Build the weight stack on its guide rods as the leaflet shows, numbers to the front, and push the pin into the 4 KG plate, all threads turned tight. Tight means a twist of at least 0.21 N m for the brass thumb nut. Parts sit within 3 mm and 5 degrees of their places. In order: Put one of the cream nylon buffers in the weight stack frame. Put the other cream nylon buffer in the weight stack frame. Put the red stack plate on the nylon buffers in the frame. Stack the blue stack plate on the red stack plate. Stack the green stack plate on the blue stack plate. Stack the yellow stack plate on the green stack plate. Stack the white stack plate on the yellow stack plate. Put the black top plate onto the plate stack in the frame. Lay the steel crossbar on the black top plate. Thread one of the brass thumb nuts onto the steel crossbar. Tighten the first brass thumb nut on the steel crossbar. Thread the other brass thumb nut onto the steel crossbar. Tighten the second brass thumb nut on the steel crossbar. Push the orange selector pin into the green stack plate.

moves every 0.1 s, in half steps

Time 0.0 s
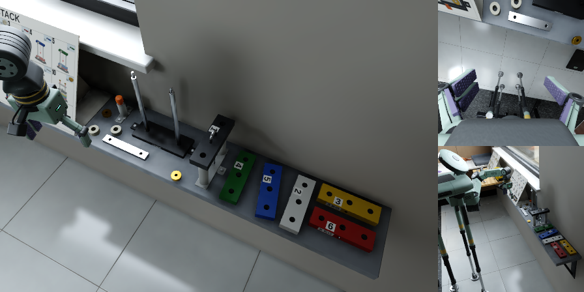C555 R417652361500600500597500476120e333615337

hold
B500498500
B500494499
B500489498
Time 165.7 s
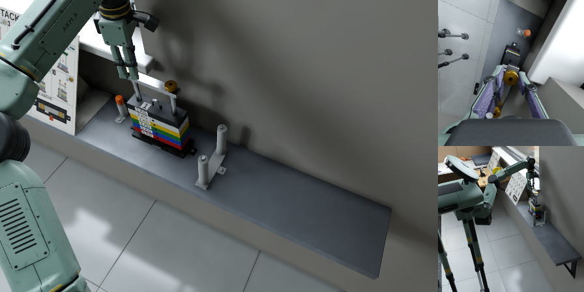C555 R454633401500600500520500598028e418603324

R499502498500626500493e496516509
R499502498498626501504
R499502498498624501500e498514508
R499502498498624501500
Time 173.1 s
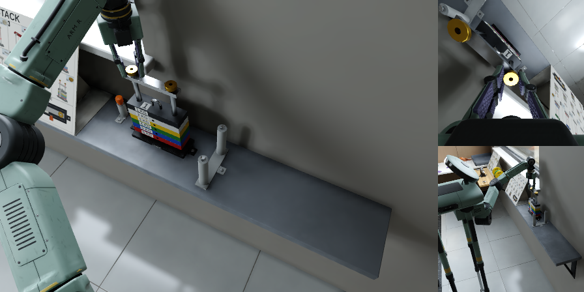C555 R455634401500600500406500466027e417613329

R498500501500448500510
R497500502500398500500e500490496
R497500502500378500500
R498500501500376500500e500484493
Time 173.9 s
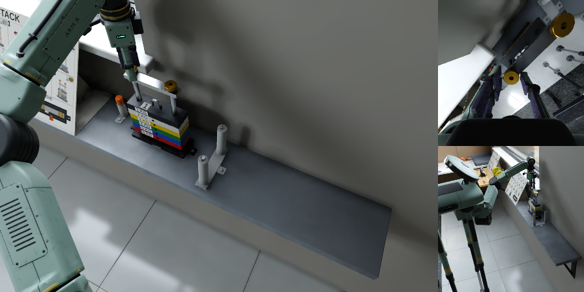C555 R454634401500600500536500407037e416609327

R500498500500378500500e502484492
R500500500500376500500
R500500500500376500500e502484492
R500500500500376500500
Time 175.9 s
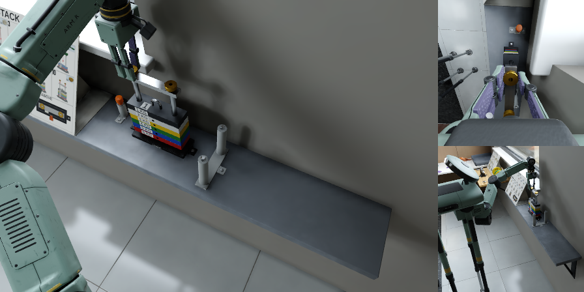C555 R454634401500600500552500585027e417604325

R501500497500626500500e497516506
R499500498500622500500
R499500498498626501500e500514507
R498500497498626501500
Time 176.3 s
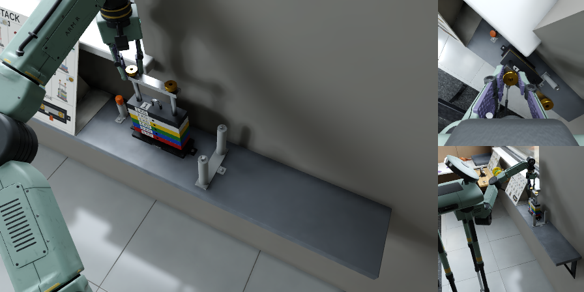C555 R455634401500600501599500512027e417608327

R498500497498624501500e499512505
R496500498498624501500
R496500498498622501500e500510504
R496500498500624500500
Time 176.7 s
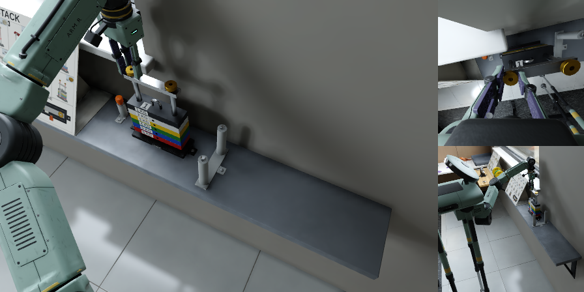C555 R455634401500600500572500430027e417611328

R495500499500622500500e499508503
R495500499501624502500
R496500500501622502500e499506503
R496500500501624502500e498504501
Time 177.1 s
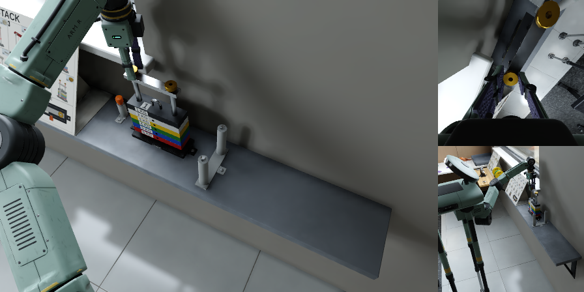C555 R455634401501600500490500401027e417613329

R494500501501624502500e500498500
R494500501501622502500e500498500
R495500503501624502500e500498500
R497500502501616502500e500498500
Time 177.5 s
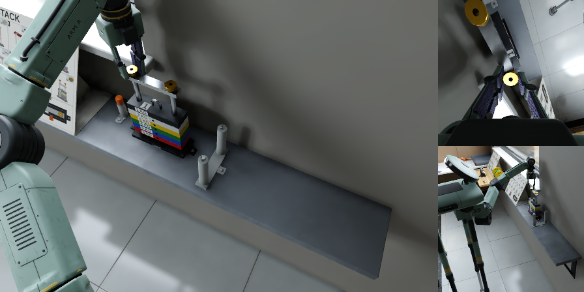C555 R455634401500600500416500446027e417613329

R497500502501574502500
R498500504500528500500
hold
hold
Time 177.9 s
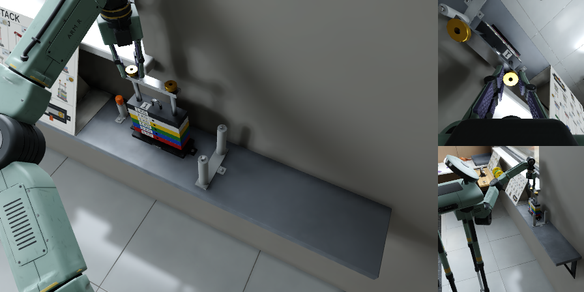C555 R455634401500600499406500466027e417613329

R500500500500500500500
hold
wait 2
R499500503503450501510e497478488
R498500504501402502500e499468482
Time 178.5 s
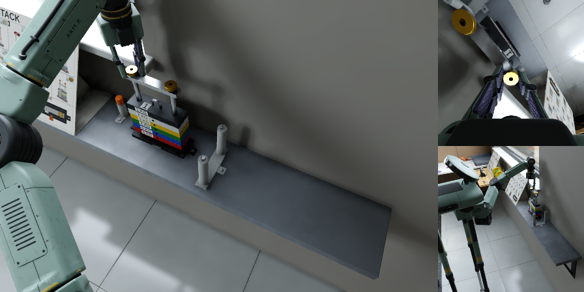C555 R454634401500600500416500445031e416611328

R498500501500384500500
R500500500500384500500e500484493
R500500500500380500500
R500498500500380500500e502482492
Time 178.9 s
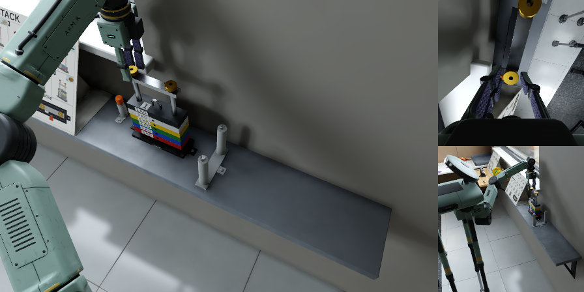C555 R454634401500600500486500401037e417607326

R500500500500382500500
R498500501500382500500
R500500500500384500500
R500500500500382500500
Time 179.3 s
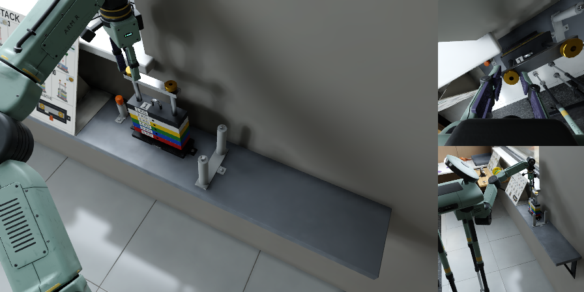C555 R454634401500600500565500424037e417605325

R500500500500382500500e502486492
R500500500500380500500
R500500500500384500500e503482489
R500500500500398500480
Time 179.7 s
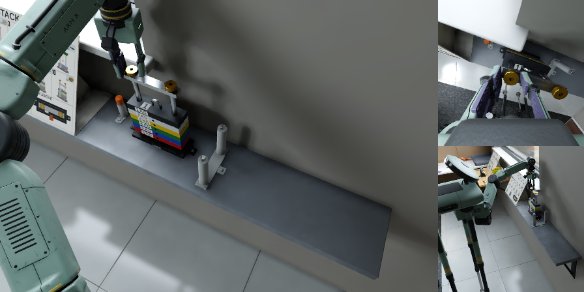C555 R454634401500600500600500499037e418602324

R497500499500478500500
R500500500502568499500e495510503
R500502500500614500500
R497500499500626500500e496516509
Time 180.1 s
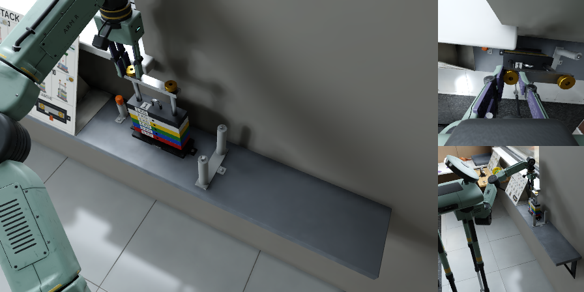C555 R455634401500600500589500454027e417603324

R498500501500624500500
R499500503500622500500e500514507
R499500503500622500500
R499500503500624500500e499514505
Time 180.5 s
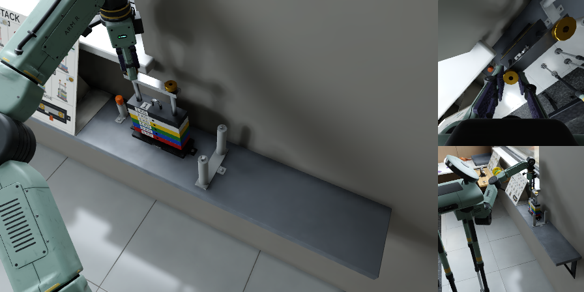C555 R454634401500600500521500402027e417607326

R500500500502626499500
R500500500502620499500e496514505
R500500500500576500500
R500500500500532500500
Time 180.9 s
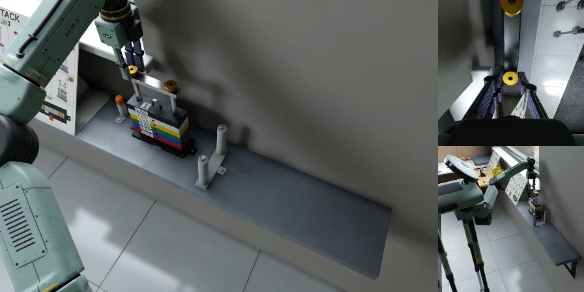C555 R454634401500600500456500410027e416609327

R500500500500506500500
hold
R500500500500504500500
R500500500500522500500
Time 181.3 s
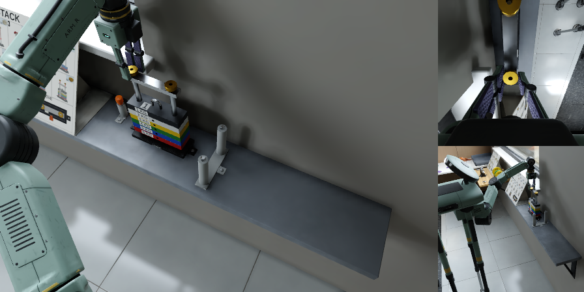C555 R454634401500600500453500412027e416610327

R500500500500538500500
R500500500500530500500
R500500500500514500500
hold
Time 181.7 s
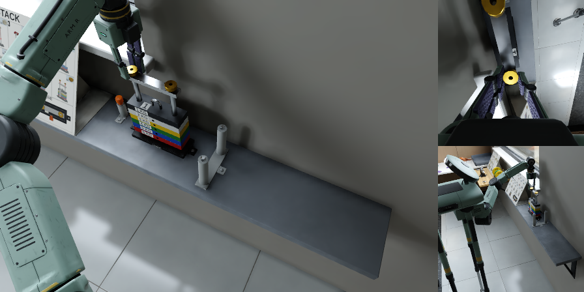C555 R454634401500600500439501421027e416611328

hold
R502500499498522501500e503494498
R502500499498540501500
R501500497500532500500
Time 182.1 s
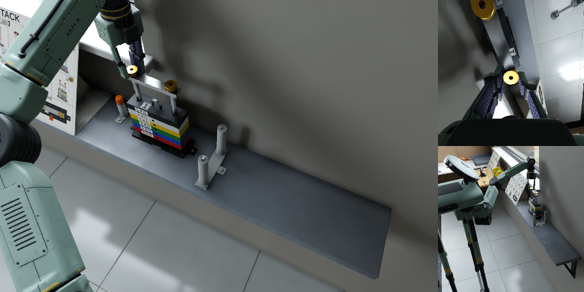C555 R454634401500600500427500432027e417610328

hold
hold
R501496497498504501515
R501494497
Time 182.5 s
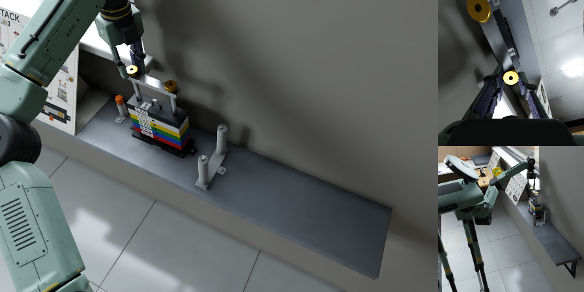C555 R454634401500600500425500434031e417610328

R499490498500502500500
R500490500
R499478498502502499492
R499466491504506500500
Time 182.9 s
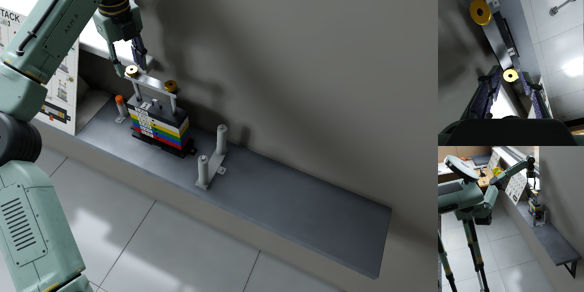C555 R454630401500600501424501435041e417609328

R497472472513516502500
R491488450523528500500e422500446
R480508435533540501500e390518423
R469522432538548501500e384540413
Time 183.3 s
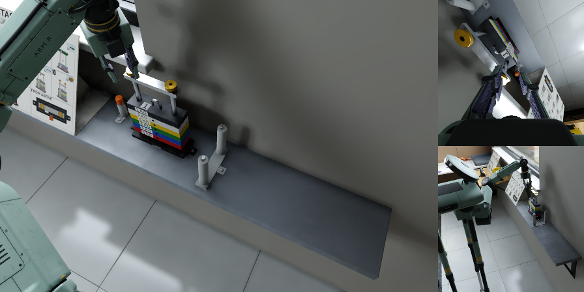C555 R452629390501598520411510455033e403609318

R456542454534546503500e397560419
R442562485530538503500
R436582521524530505500
R436594545522526506500e455586466
